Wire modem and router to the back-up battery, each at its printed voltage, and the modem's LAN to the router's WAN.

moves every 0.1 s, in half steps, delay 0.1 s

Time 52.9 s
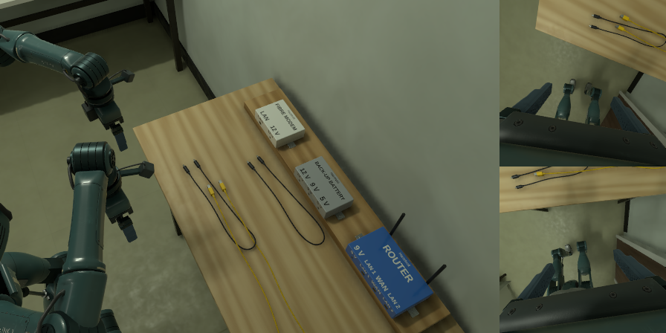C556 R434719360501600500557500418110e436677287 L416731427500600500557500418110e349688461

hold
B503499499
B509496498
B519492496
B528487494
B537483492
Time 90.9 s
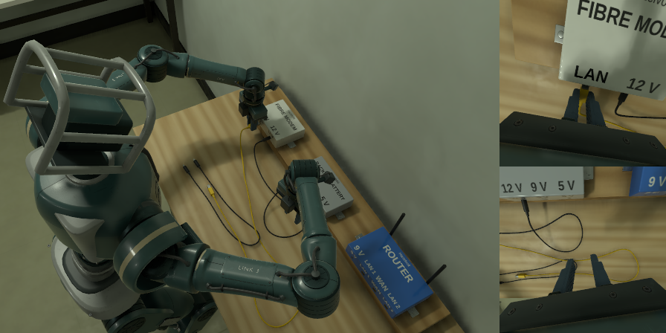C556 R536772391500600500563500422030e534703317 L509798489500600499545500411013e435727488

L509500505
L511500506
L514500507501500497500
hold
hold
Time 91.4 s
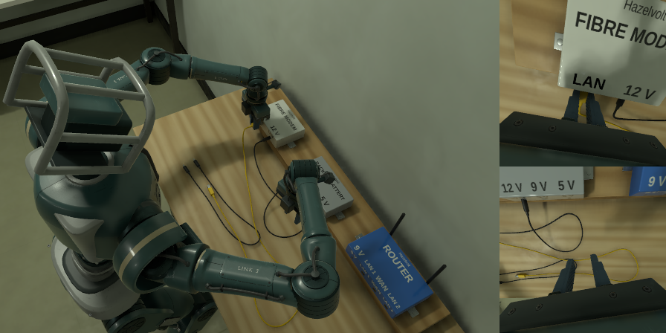C556 R536772391500600501563500422030e534703317 L510797490500600499545500411013e437727486

hold
L511500506
L515500509
L519500510503500497500
L520500511
L517500510
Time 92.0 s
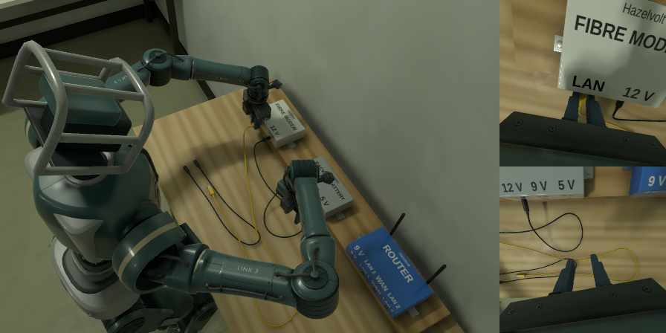C556 R535772391500600501563500422030e534703317 L511797490499600499545500411013e438727485

L514500507502500495500
hold
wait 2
L509500505501500497500
L503500503
L500500500499500498500
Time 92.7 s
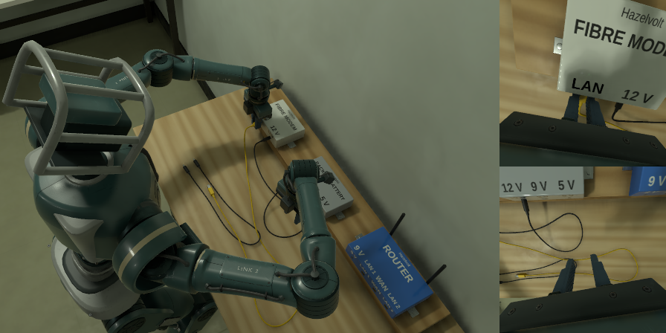C556 R536772391500600501563500422030e534703317 L512798490499600500545500411013e439727485

L497500499
hold
R500500500
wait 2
L497500499501500502514
hold
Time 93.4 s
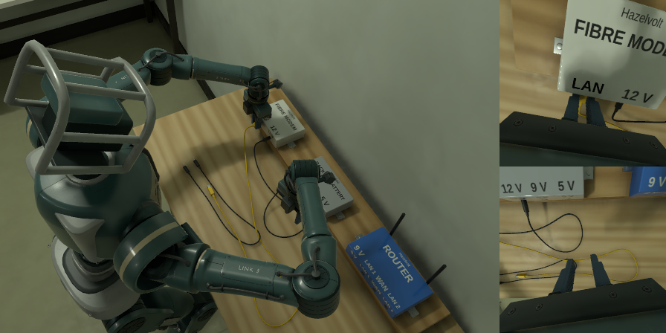C556 R536772391500600500563500422030e534703317 L512798490500600499545499411013e438727485

hold
hold
R489504511500496500500 L497486499
R470508527500488500500 L494462496
R448512547499478498500 L471446499
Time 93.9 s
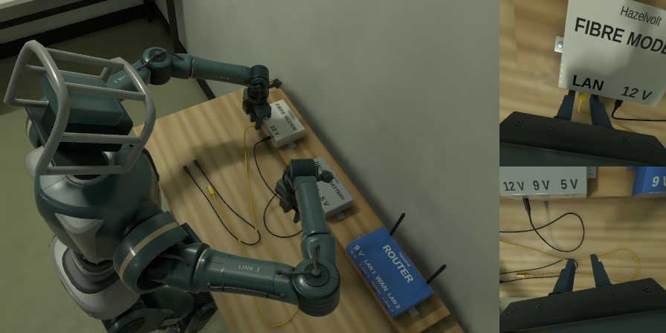C556 R533773394500600500566500425030e535703320 L511794490499600500545500411027e437725486

R429516564500468500500 L436448502500498500500
R414518576500460500500e507490597 L406456512500494500503e408464559
R411520577500454500500 L394468526498492501500e396470553
R412520577500450500500 L392476537498490501500
R414520576501448502500 L394480541498490501500
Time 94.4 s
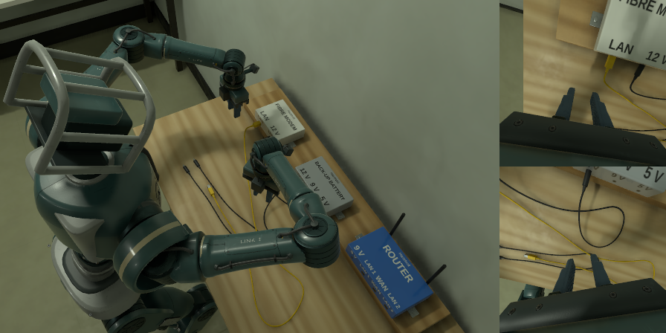C556 R511778414501600500589499455030e536702347 L487783495500600500550500413030e413717500

R413520579501444502500 L392480542498490501500
R413520579500444500500 L392478542498490501500
R415520578502444499500e459512605 L392480542498490501500
R413520579503444501500 L392478542500490500500
R415520578502448499500 L399480539501490502500
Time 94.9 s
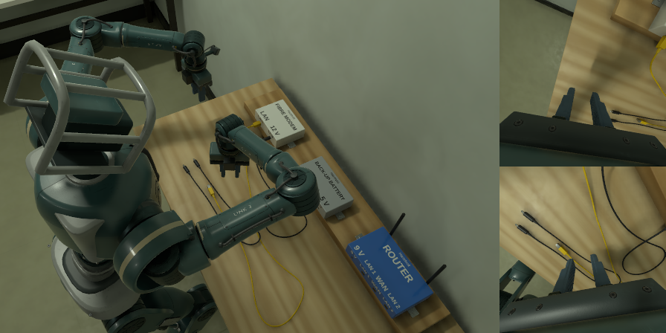C556 R487784436500600500600500507030e527706376 L458777507501600500558499419030e382715503

R415522578502450499500 L406482538499492503500
R420528574500456500500 L419484533498494501500
R426534567501462502500 L433486527500496500500
R443542551503470501500 L452490520
R466548533502480499500 L467494514501498502500
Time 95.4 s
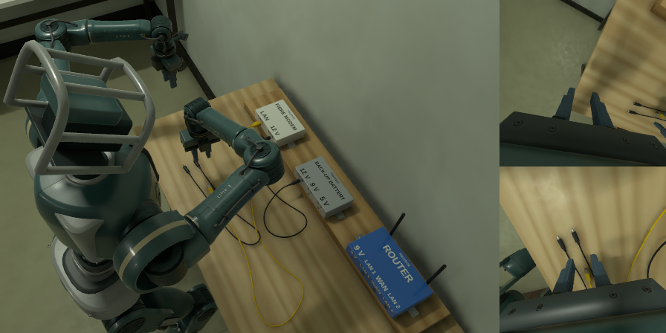C556 R467791453500600499590500543030e512714395 L438773515500600500562500422030e365716500

R483546518502488499500 L481496508
R494536507
R500522500
R503508501 L500500500
hold
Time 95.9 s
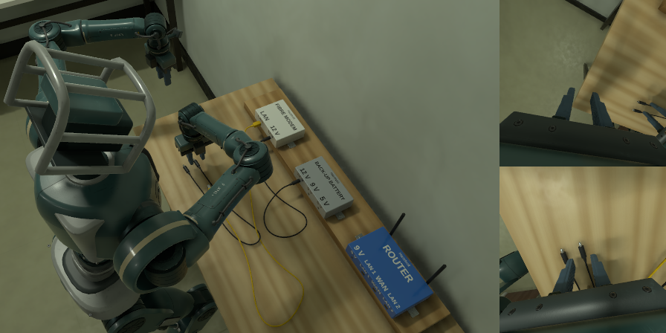C556 R464800457500600500587500550030e506721400 L435772517500600500563500422030e362716499

hold
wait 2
R500514500500496500491
R499528503500492500500
R499528503e491510506
R501518502500498500500e493500505 Le500494500
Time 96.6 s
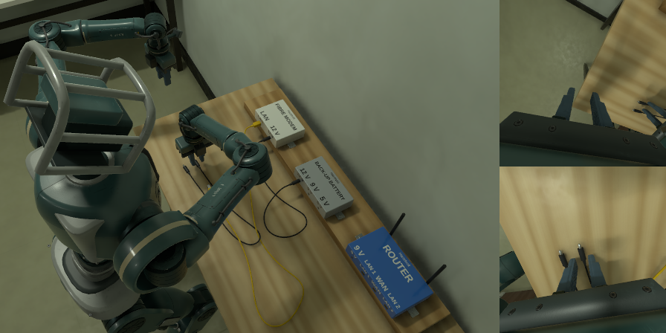C556 R464804457500600500585500553021e505723400 L435772517500600500563500422030e361716499

R503508501e498498501
hold
hold
hold
R496508502500506500500
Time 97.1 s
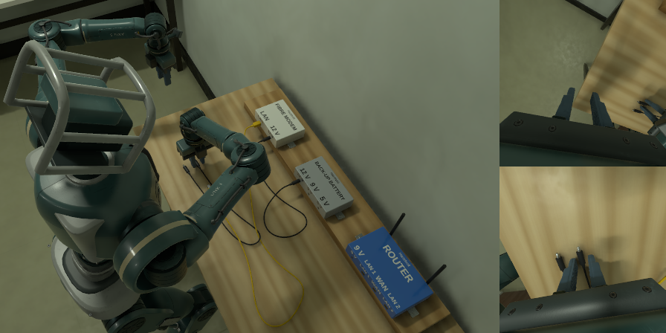C556 R464806457500600500585500553021e505723401 L435772517500600500563500422030e362715499

R494516502500512500479
R496514502
hold
hold
hold
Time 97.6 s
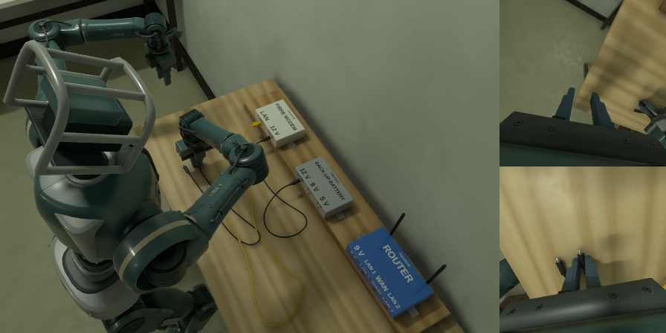C556 R464808458500600500587500549011e504724401 L435772517500600500563500422030e362715499

hold
R502474499500502500500
R506446498500508500500
R525426492500524500500
R549424482500544500500
R576442475498558501500
